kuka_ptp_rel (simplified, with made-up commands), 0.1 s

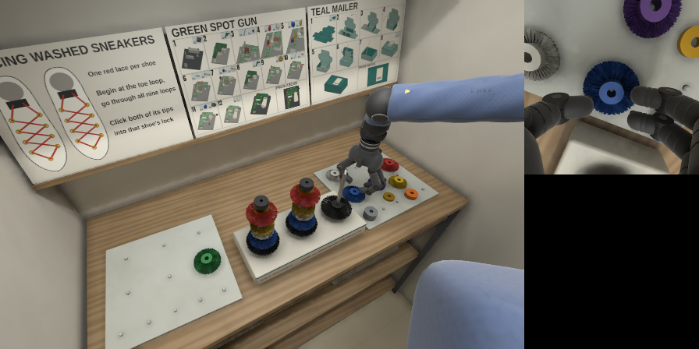R joints 128 20 -128 101 -61 31 -70, 771 -85 860, -1 -1 -100, -54 -84 1, 37, tips 0 -31 158, 15 29 160, -15 29 160. Torso joints 447. Base. Camera 65 141 1542, 72 13 -68, 15 -99 -2

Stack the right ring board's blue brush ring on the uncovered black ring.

GRIP(36.8)
